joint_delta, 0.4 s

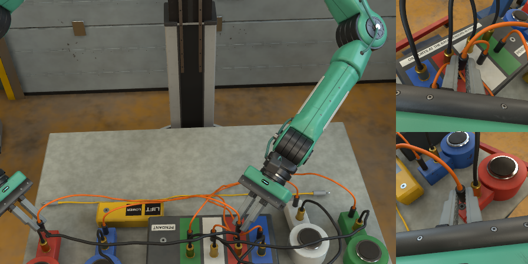R joints 38 46 -58 53 -41 46 -99, 689 -391 95, 50 70 -52, 82 -58 1, 12. L joints 43 28 -65 72 -114 20 -18, 744 83 143, 61 -60 -52, -71 -71 -1, 12. Torso joints 895. Base. Camera 1355 -41 1108, -68 3 -73, 5 100 0

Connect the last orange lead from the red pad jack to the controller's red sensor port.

R501489501483498504493488 L500493495483511492485488 B500500500
